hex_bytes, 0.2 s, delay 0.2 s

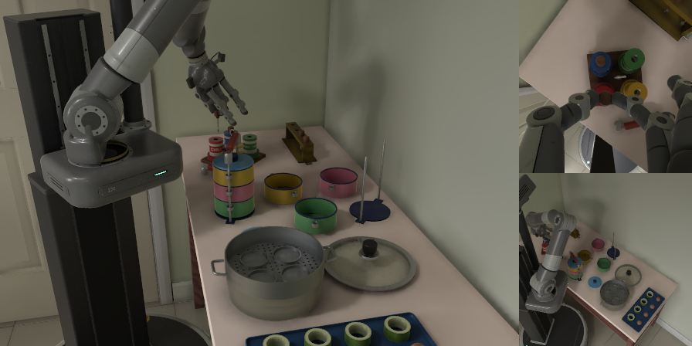R -143 522 1608, 24 93 27, 74 0 -68, 16, tips 0 -21 175, 30 95 176, 0 18 177, -30 100 175. Base. Camera 707, 0 43 91, 100 1 0

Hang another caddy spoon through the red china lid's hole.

7F97FC801800800800FDE800800800800800800800800800800800800800800800
